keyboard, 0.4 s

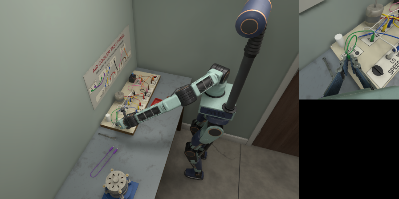R -246 1180 908, -47 74 49, 73 0 69, 11. Base. Camera 1245, -1 72 69, 100 2 0

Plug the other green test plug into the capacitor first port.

> d1 f9 s1 x11
